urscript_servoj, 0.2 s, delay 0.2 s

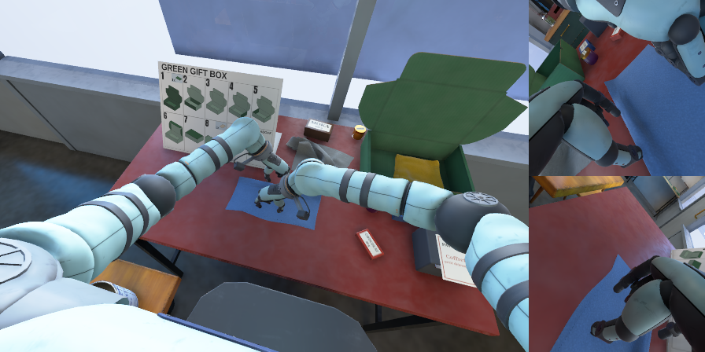R joints 65 16 -85 71 97 -41 -20, 406 97 844, 0 0 -100, 0 100 0, 30, tips 13 10 104, 13 69 105, 6 37 62. L joints 43 20 -33 58 98 -84 -47, 505 95 845, 0 -1 -100, 0 100 -1, 30, tips 12 -10 104, 13 -68 106, 6 -37 63. Torso joints 345. Base. Head 15 52. Camera 85 20 1465, 56 16 -81, 26 -97 -1
servoj([1.1268, 0.2811, -1.4901, 1.2406, 1.7010, -0.7168, -0.3520]) # right
rq_move(161) # right
set_thumb([0.013, 0.010, 0.104]) # right
set_index([0.013, 0.069, 0.105]) # right
set_middle([0.006, 0.037, 0.062]) # right
servoj([0.7538, 0.3561, -0.5696, 1.0155, 1.7131, -1.4672, -0.8248]) # left
rq_move(161) # left
set_thumb([0.012, -0.010, 0.104]) # left
set_index([0.013, -0.068, 0.106]) # left
set_middle([0.006, -0.037, 0.063]) # left
set_torso([0.345])
set_base([0.000, 0.000, 0.0000])
set_head([0.2625, 0.9092])

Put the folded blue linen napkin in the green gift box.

servoj([1.1091, 0.2698, -1.4862, 1.2121, 1.7056, -0.7129, -0.3829]) # right
rq_move(160) # right
set_thumb([0.013, 0.010, 0.105]) # right
servoj([0.7581, 0.3391, -0.5720, 0.9767, 1.6926, -1.4460, -0.8550]) # left
set_index([0.013, -0.068, 0.105]) # left
set_base([0.000, 0.000, 0.0001])
set_head([0.2621, 0.9080])
